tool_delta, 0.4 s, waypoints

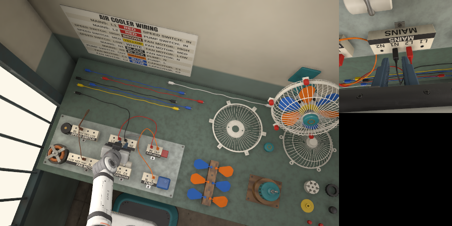R -209 1169 178, 13 84 52, -96 -2 26, 22. Base. Camera 1255, 0 96 27, 100 0 0

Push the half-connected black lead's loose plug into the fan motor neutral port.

R472505448493500530500 B500500500
